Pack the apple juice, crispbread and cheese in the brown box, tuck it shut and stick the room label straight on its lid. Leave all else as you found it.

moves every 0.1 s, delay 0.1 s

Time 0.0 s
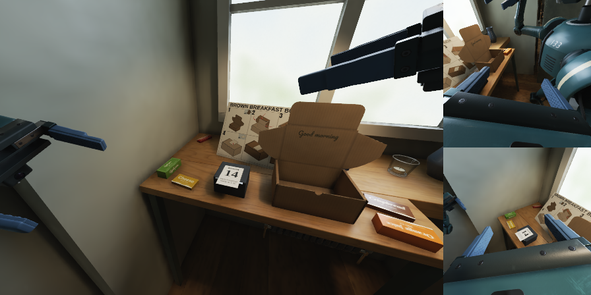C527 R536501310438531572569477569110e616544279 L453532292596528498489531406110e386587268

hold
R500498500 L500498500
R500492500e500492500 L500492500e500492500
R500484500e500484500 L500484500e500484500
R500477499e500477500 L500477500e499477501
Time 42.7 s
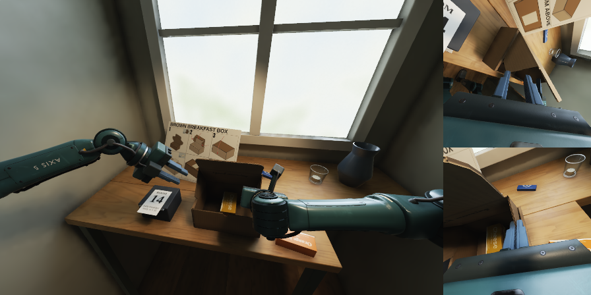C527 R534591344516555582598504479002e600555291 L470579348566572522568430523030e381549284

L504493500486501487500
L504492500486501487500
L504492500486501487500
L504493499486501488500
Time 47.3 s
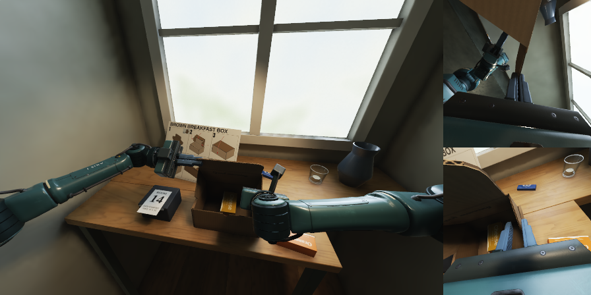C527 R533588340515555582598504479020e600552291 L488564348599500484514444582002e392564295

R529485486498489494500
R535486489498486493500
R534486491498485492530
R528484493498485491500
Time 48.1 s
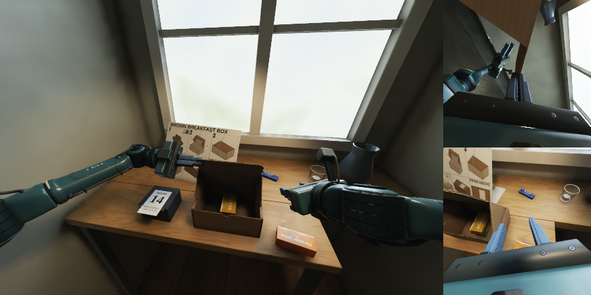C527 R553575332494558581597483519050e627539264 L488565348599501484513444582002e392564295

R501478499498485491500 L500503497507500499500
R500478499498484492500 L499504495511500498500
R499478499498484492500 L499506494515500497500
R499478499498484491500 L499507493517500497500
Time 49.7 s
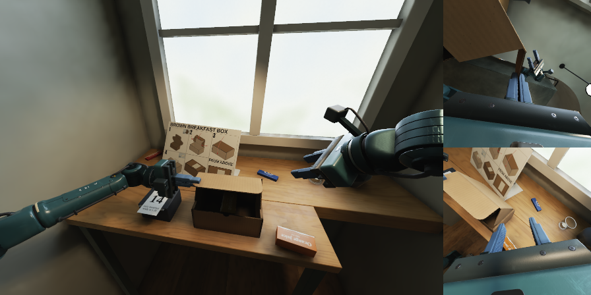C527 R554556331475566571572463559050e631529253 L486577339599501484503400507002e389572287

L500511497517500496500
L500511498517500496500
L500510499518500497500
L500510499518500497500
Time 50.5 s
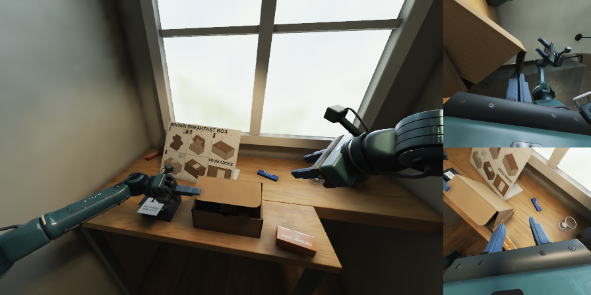C527 R554557331475566571572463559050e631529253 L486586338599501484494409459002e390578285

L501509502518500496500
L501508502518500496500
L501508503517500496500
L501507504516500496500
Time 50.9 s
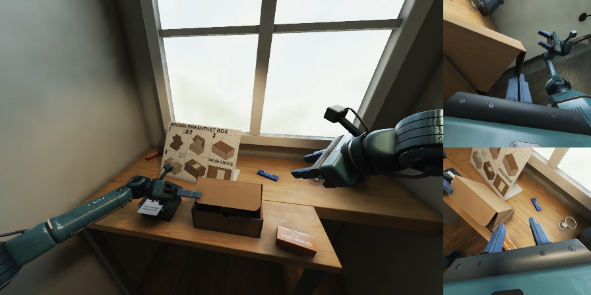C527 R554556331475566571572463559050e631529253 L486590338599501484491423437002e392582284

L501505504514500497500
L501503503510500497500e502502501
hold
L500498500499500499500
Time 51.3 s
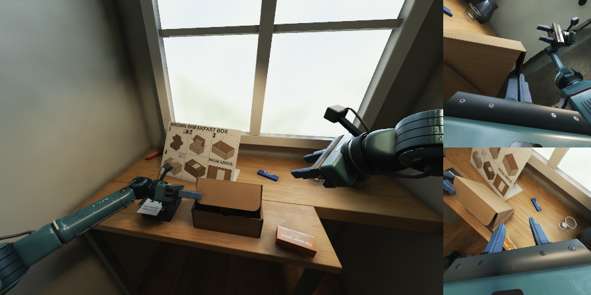C527 R554556331475566571572463559050e631529252 L486592340599501484488435425002e394584285

L500495499493500500500
L500492498489500501500
L500490498486500502500
L500489498484500502500
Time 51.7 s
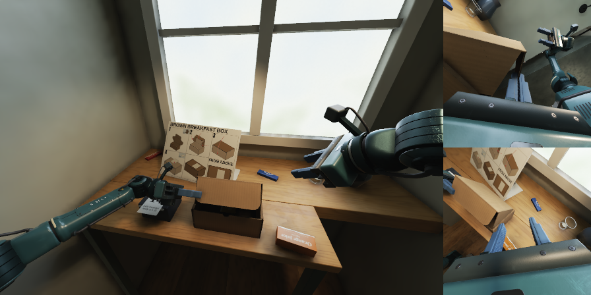C527 R554556331475566571572463559050e631529252 L486590340599501484490427433002e393583285

L500489499483500502500
L500489499483500502500
L500489500484500502500
L500489501484500502500
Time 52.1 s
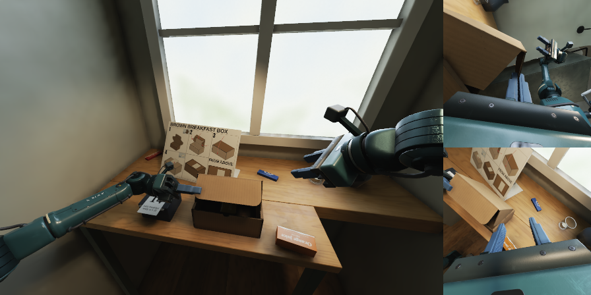C527 R554556331475566571572463559050e631529253 L486585339599501484494411454002e392579286

L500490501483500502500
L500489501483500502500
L500490502484500502500
R500500500 L500490503484500502500
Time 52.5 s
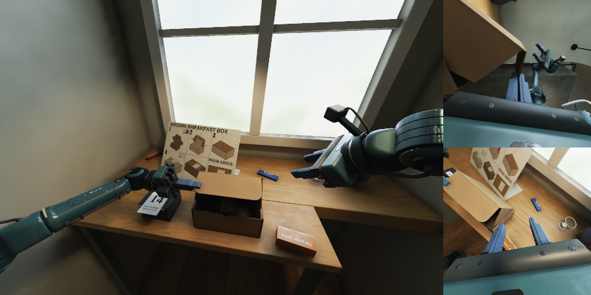C527 R554556331475566571572463559050e631529253 L486581340599501484497403477002e391576287

L500491503487500502500
L500494502491500501500
L500497501495500500516
L500499501
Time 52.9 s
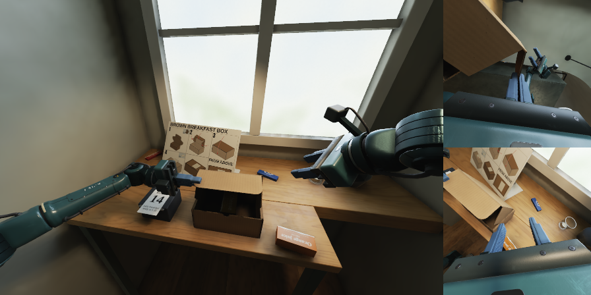C527 R554556331475566571572463559050e631529253 L487578341599501484500400494002e390574288

hold
L500500500500500500500
hold
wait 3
R488500504499496498500e493492511 L489500502
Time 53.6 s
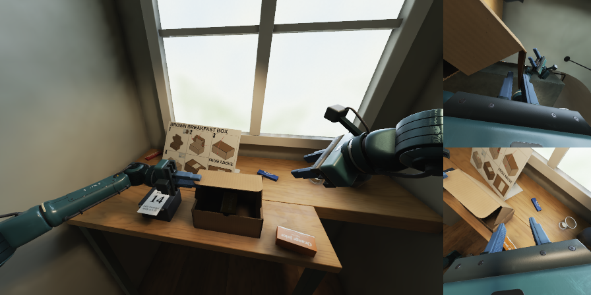C527 R554556331475566571572463559050e631529253 L487577341599501484500400495018e390574288

R475499509498492496500e486486523 L478501505
R461498514498489493500e478484535 L469504511500500502500
R452498516498487492500e470483541 L469508516500500504500
R447498518498485492500e463484543 L481516527501499509500
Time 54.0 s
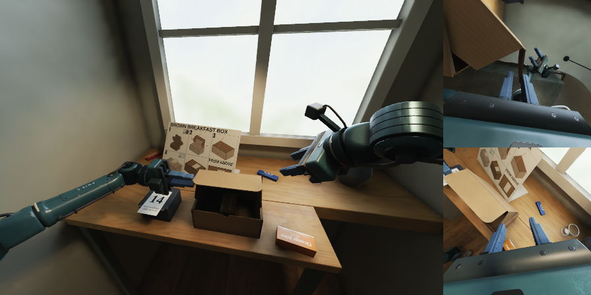C527 R544556335472569567563461567050e625524261 L479578343599502484501400495018e389572287

R447497518498484492500e460486540 L497525535501499515500
R447498518498484492500e457489538 L505528540501500517500
R448498518498484492500e455491534 L506529541501500518500
R449498517498484492500 L506529541502499518500
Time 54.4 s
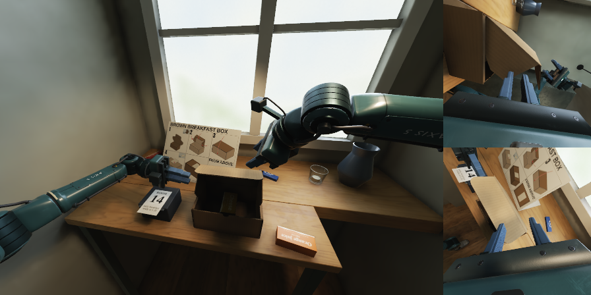C527 R522555342467575557541457580050e608518279 L474587356597520484519402494018e395571295

R451497516498485492500 L507528541502499518500
R460498513499488494500 L510527541501499516500
R474499510500492496500 L512524539501499514500
R487499505500496499500 L512517530502499511500
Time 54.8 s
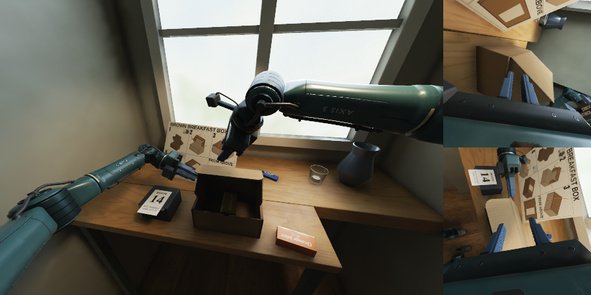C527 R502555349465581548518456588050e589516290 L477599373589543485542410493018e412568309

L510511521502499507500
L505506511501500504500
hold
L500501501
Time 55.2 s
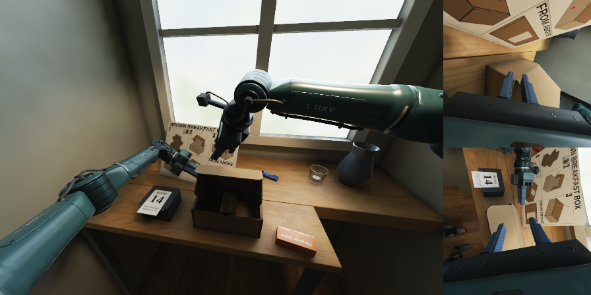C527 R498554350464581546514456589050e586517292 L481605383584553486552415492018e428564317

L500501500500499500500
hold
hold
R500508500 L509506498
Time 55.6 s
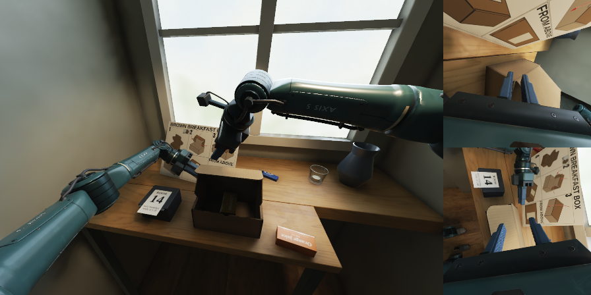C527 R498554350464581546515456589050e586517292 L481605383583553486553415492018e428564317

R500516500 L518514495500501500500
R501519500500501499500 L525519493
R501517500 L525518493
R500515499 L520515492
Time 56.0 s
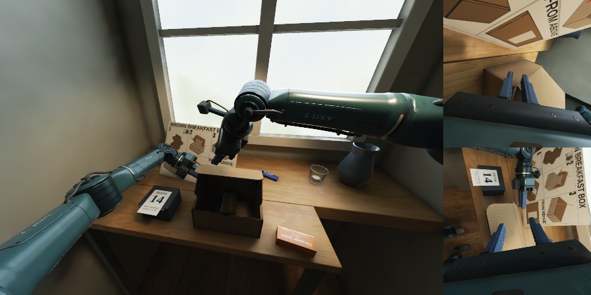C527 R498560350465581547515456588050e586519292 L487610381583553485553415492018e430567316

R499513499 L513511493
R500510498 L506505496
R499508496501500500500
R499511493 L500500500
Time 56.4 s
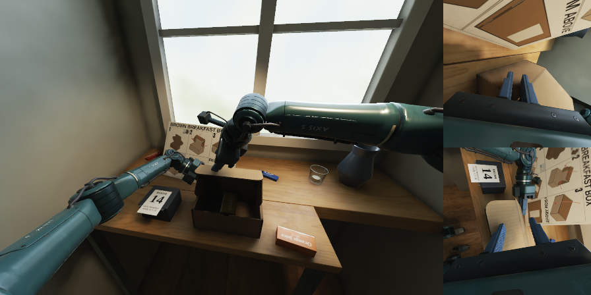C527 R498565349465581547515456588049e587521293 L493615378583553485553415492018e430570315

R498515492502500500500
R498517492503500500500
R499517493503500499500
R499518495502500499500e500502501
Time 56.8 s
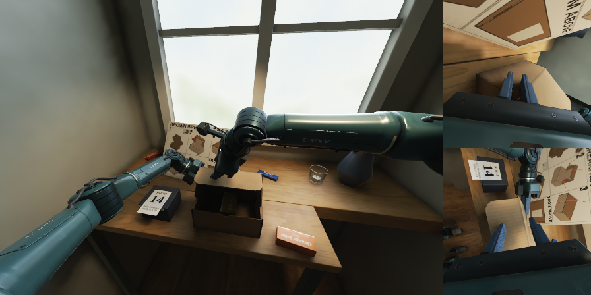C527 R498570346465580549515453587050e588522293 L493615378583553485553415492018e430570315

R499519497502500499500
R500520498503500499500
R500519500504500499500
R501519504504500499500
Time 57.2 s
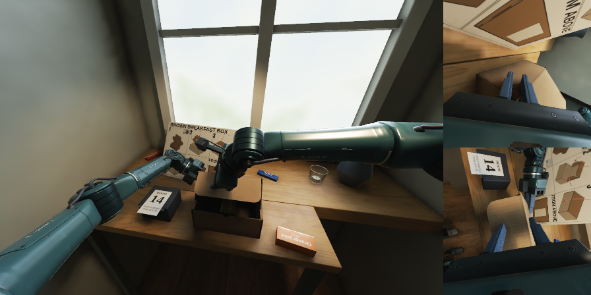C527 R497578344466578552515450585050e588524294 L493615378583553485553415492018e430571315

R501518507505500499500
R502514508505500499500
R502508508504500499500
R501505507
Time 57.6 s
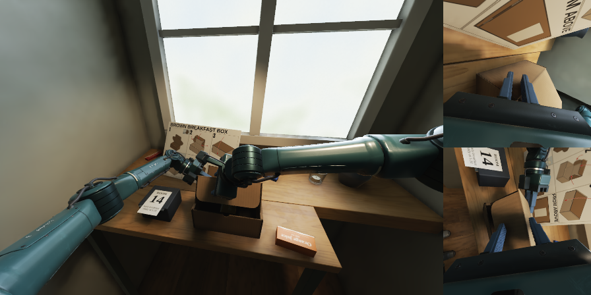C527 R498585346466575557514444582050e587528295 L493615378583553485553415492018e430571315

R501503504
hold
hold
R500506500504501499500
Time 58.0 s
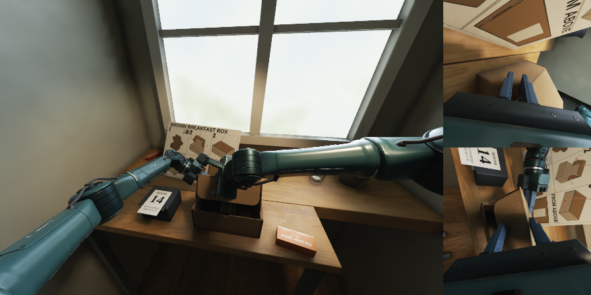C527 R498586347467574558514443581050e587529295 L493615378583553485553415492018e430571315

R500512497507501498500
R500515496508500498500
R500516496508500498500
R500515497508501499500
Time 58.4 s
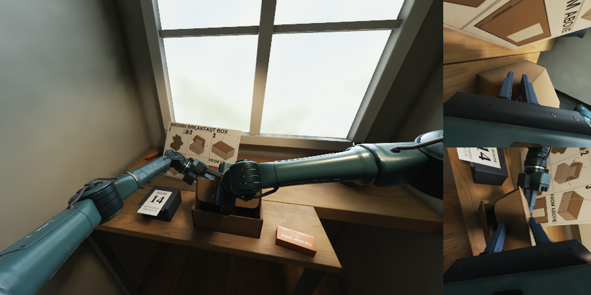C527 R497589346468570564513436576050e587531296 L493615378583553485553415492018e430571316

R500515496509501498500
R500515496508500498500
R500513495507500499500e494511503
R499506492503500499500
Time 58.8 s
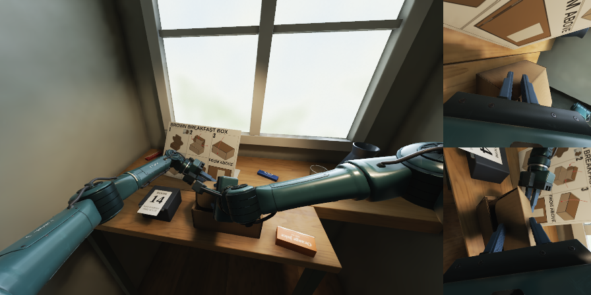C527 R497595343469562572511427567050e585537298 L493615378583553485553415492018e430570315

R498499488498501500500
R498499486496500501500
R498505488497500501500
R498514490498500500500
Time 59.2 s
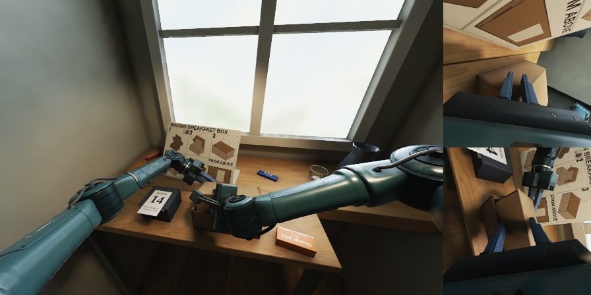C527 R496596339469562573512427567050e585537298 L493615378583553485553415492018e430571315

R498521492
R499523494
R499522496e495512502
R499519497
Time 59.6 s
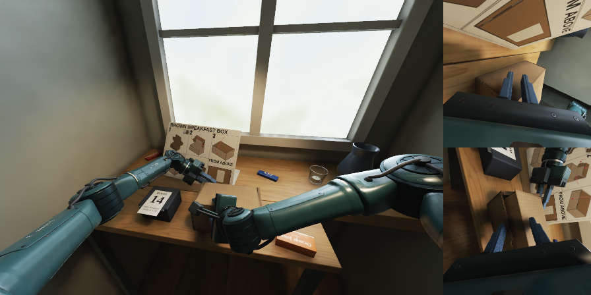C527 R496604335469563572512428568050e583543299 L493615378583553485553415492018e430571315

R499516498
R500513499
R500510500
hold
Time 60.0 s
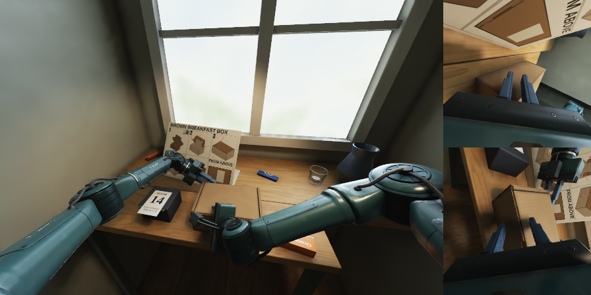C527 R495611334469563572512428568050e582547299 L493616378583553485553415492018e430571315

R501503500
hold
hold
hold
Le501508499
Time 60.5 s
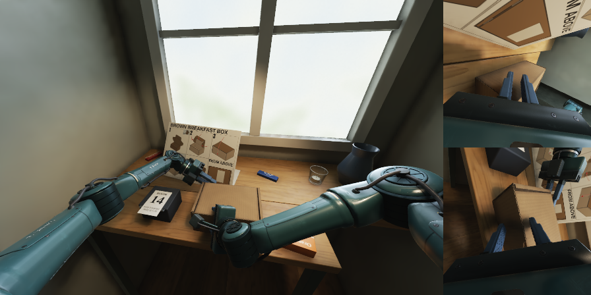C527 R495612334469562572512427568050e582548299 L493615378583553485553415492018e430571315

L500500501e504512498
L500500501e506513497
Le507511497
L500500500e507510498
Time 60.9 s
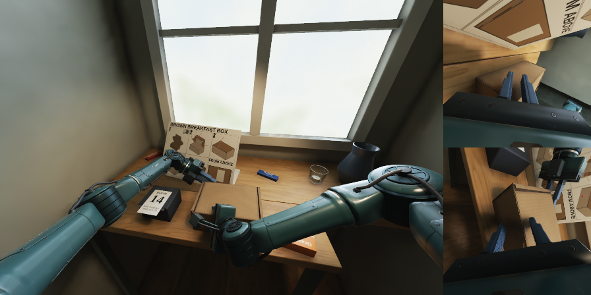C527 R495611334469562572512427568050e582548299 L493615378583553485553415492018e431574315

L500500501e509510497
L500500501e510510497
L500500501501500500500e509509498
Le509508498
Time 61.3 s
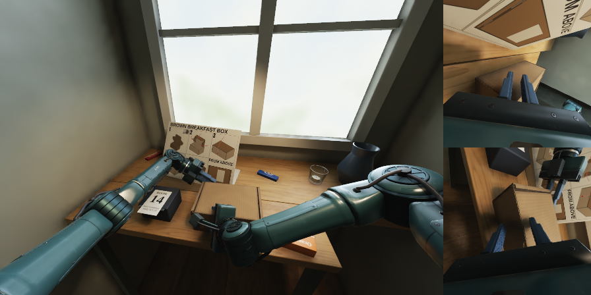C527 R495611334469562572512427568050e582548299 L493615378583553485553415492018e435578314

L500500501e511507498
L499500501e511506498
Le512506499
Le512505499
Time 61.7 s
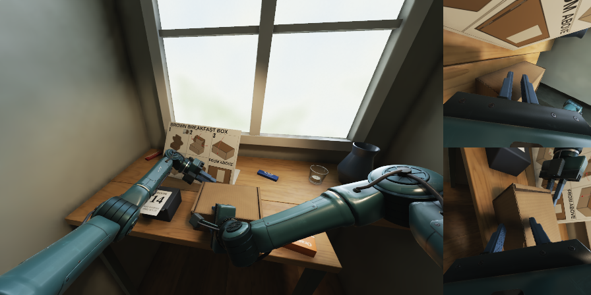C527 R495611334469562572512427568050e582548299 L493615378583553485553415491018e439581313

Le511504499
L500500500
hold
hold
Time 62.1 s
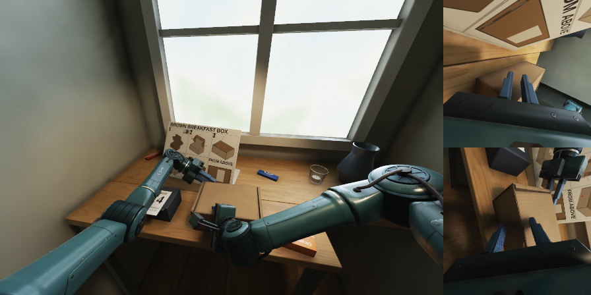C527 R495611334469562572512427568050e582548299 L493615378583553485553415491018e443583312

hold
R501491499 L490493501500499500500
R501479498498500500469 L479486502
R503466500497500501500e510473496 L469480502500499500500
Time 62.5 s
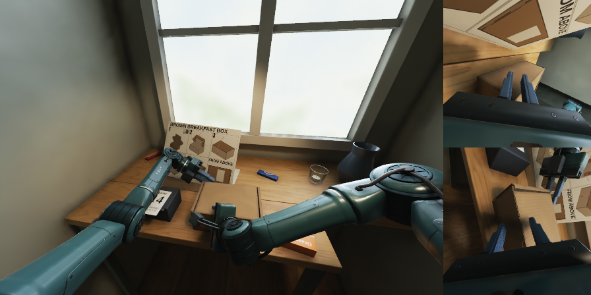C527 R496608334469563572512428568050e582547299 L491613378583553485553415492018e442583312

R508464502495500503500e516470493 L466478500501500501526e483495500
R518473508491499505500 L470482495506502505500
R527484514487499508500 L476487488511505508500
R531493517485499509500 L484494484513507510500
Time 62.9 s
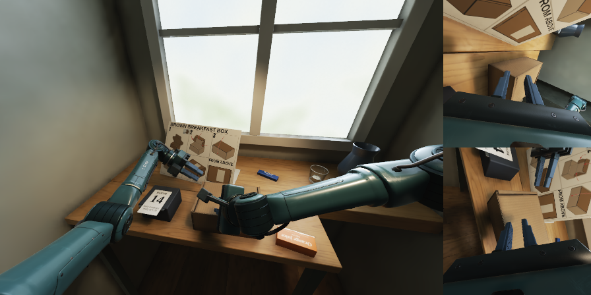C527 R501596336465568565515436575019e590536296 L478605378581558488556419486036e435582311

R531495517484498509500 L488496483514507510500e477511487
R530496517485498509500 L489497483514507509500e473507487
R531496517485499509500 L489497483513508509500e472503487
R532496517484499509500 L489497483513508510500e476502488
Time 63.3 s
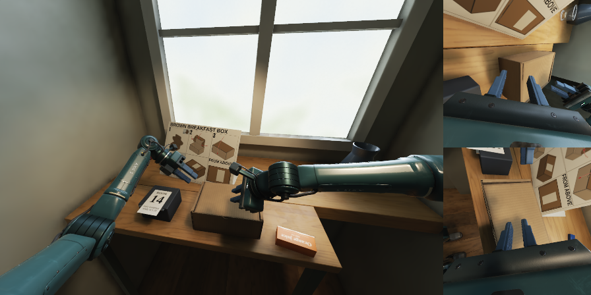C527 R514594343455576547520457588019e604532287 L472603371570571493565433464044e425587306

R531496517484499509500 L490497484514508510500
R531496517484498510500 L489497484514508510500
R529496514485498509500 L489497485514507510500e478499488
R525496513487498508500 L489496484514508510500e473495487
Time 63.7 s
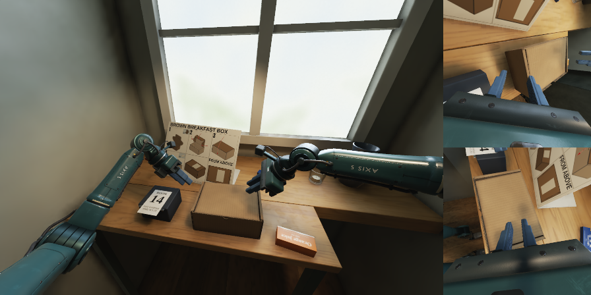C527 R526593350446578532523478595019e611536283 L468601365560580500568450447044e416588300

R519497510490499506500 L489496484514508509500e475494487
R510498505 L488496484513508509500
R503499501498500501500 L488496485514507510500
R500500500 L488496485514507510500
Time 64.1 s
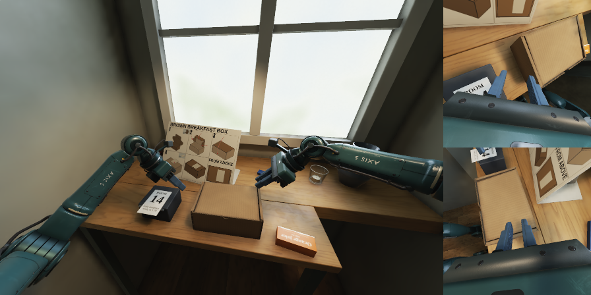C527 R534591354438576519523494597019e612542282 L463599357547588513566475429044e405587294

L487497486513507509500
L486498487514507510500
L485499488514507510500
L484499488514508510500
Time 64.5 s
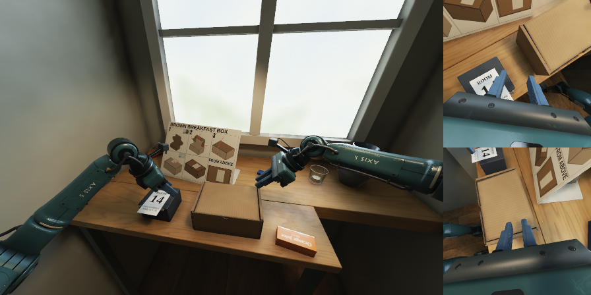C527 R534591355438576519523495597019e612542283 L457598352535589528560501420044e397585288

L482500488514508510500
L482501489514507510500
L481502489514507510500
L479503490514507509500e477485467
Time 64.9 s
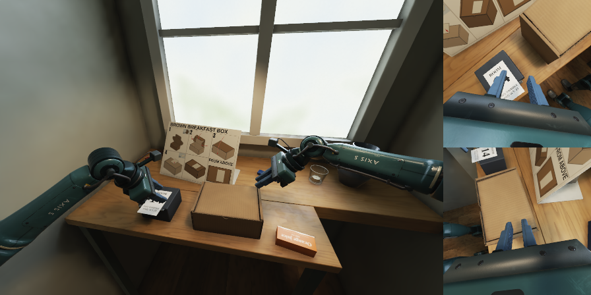C527 R534591355438576519523495597019e612542283 L449598347526587543548527417044e387581278

L478503490514507509500e481488465
L478504491514507510500e485494463
L478504492514507510500e493507462
L478505492514507510500e499515459
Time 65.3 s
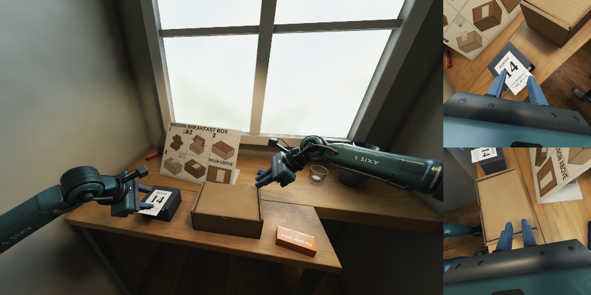C527 R534591355438576519523495597019e612542283 L440599343520579558533550420044e379576263

L476506491514507510500
L476505491514506510500
L476506491514506510500
L481507491514506510500
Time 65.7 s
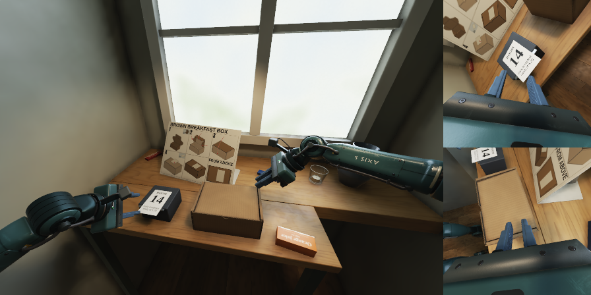C527 R534591355438576519523495597019e612542283 L431601339516569571517569430044e380583244

L489510492514506510500
L504514493514506510500
L517518495513506510500
L522517496510505508500e524524484
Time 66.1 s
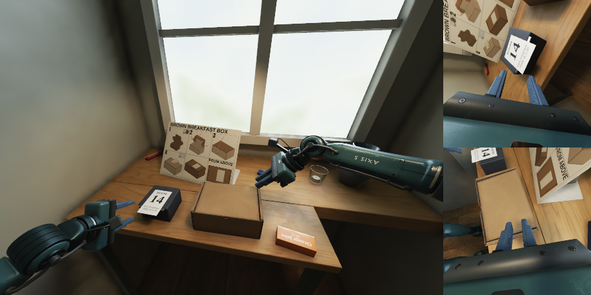C527 R534591355438576519523495597019e612542283 L429606336515555582499583444044e386589227

L521513497508504505500e527526487
L513507498e518517492
Le506506498
hold
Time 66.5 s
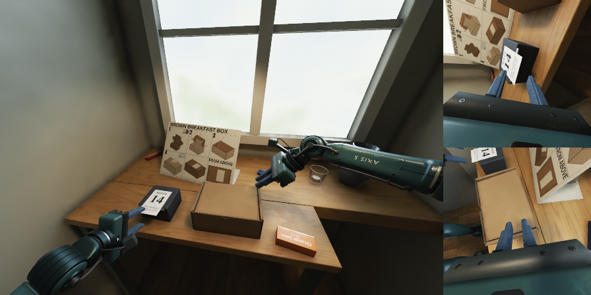C527 R534591355438576519523495597019e612542283 L435611335515549586490587452044e395598221

hold
L502502509500501500500e505508508
L503505518e511516517
L504504522e509516522
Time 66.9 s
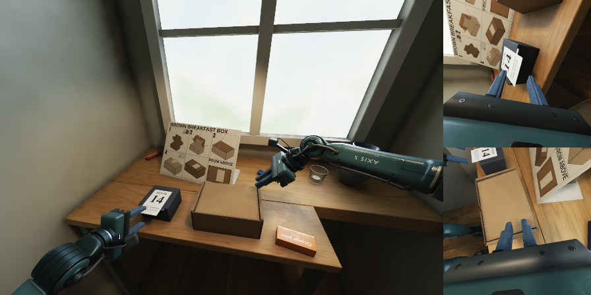C527 R534591355438576519523494597019e612542283 L436611337516549586490587452044e396599223

L504502519
L502499511
L500500503
hold
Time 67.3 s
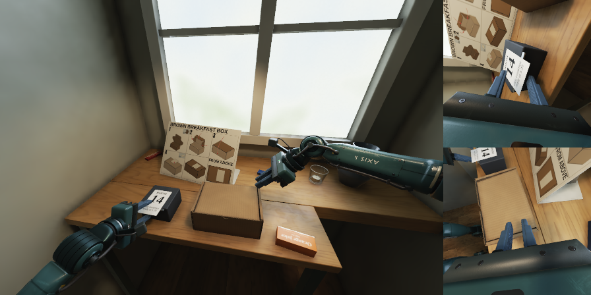C527 R534591354438576519523495597019e612542283 L437612343516549586490587452044e398604230

L500500500500500500460
L500500500500500500460
L500500500500500500460
L500500500500500500466
hold
